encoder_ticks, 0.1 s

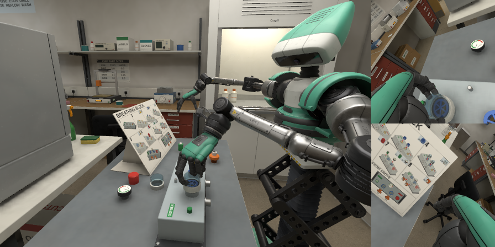R joints 100 74 -88 105 -107 65 -146, 544 -337 193, 0 0 -100, 100 0 0, 96, tips 15 -12 123, 21 106 124, 4 106 125, -13 107 122, -28 104 102. L joints 56 70 -50 125 44 -97 85, 465 314 133, 0 -1 -100, -76 -65 0, 41, tips 15 -18 124, 24 -74 126, 6 -74 125, -10 -43 56, -22 -42 51. Torso joints 270. Base. Camera 433 799 438, 10 -95 -28, -99 -11 1
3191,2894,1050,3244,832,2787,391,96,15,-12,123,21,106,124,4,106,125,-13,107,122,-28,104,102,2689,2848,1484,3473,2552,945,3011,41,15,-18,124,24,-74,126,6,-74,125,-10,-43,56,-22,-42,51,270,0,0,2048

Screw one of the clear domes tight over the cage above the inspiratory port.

3191,2894,1050,3244,832,2787,391,96,15,-12,123,21,106,124,4,106,125,-13,107,122,-28,104,102,2680,2849,1480,3472,2544,954,3016,27,16,-39,120,23,-62,124,6,-64,122,-10,-43,56,-21,-41,52,270,0,0,2048
